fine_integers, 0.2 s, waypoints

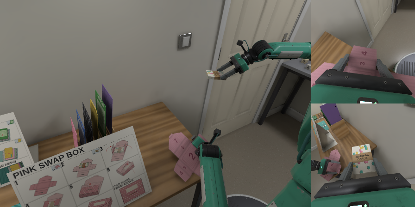R 513 -235 304, 61 50 -62, 64 -77 0, 63. L 436 28 39, 44 -61 -66, -87 -11 -48, 85. Base. Camera 203 619 781, 52 -58 -62, -75 -67 -1
51340,-23464,30435,-24365,-8753,-11865,6289,43578,2765,3938,18903,-20221,12510,8520,0,0,0

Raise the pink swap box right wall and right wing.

51316,-23455,30470,-24366,-8758,-11875,4957,43418,2771,4023,18842,-20422,12893,8120,-6,5,4
